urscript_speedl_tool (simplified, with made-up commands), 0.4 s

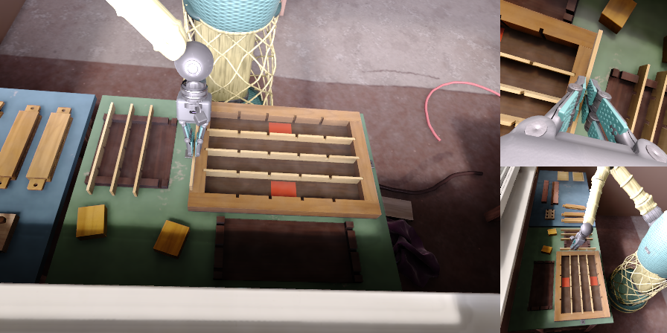R -72 738 490, 0 93 -36, -100 0 0, 6. Camera 836, 9 86 51, 99 -10 0

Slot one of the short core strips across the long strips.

speedl(in_tool([-0.002, -0.238, 0.003, 0.00, 0.00, 0.00]), a=5)
rq_move(254)
